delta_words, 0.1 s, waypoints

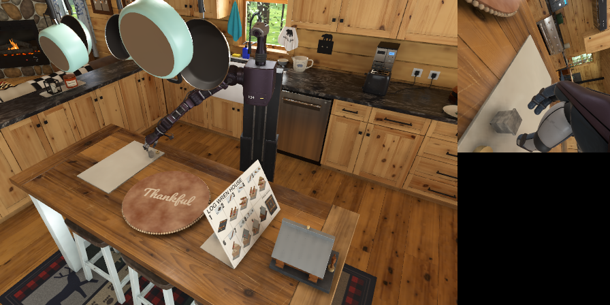R -513 1041 1538, -35 90 28, -71 -6 -71, 40, tips 12 13 105, 20 65 106, 5 66 106, -9 34 56, -18 33 50. Base. Camera 2043, -1 58 82, 100 1 0

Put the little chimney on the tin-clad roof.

R left 2 down 3 near 1 tipaway 0t500500500i500500500m500500500r500500500l500500499 B500499500
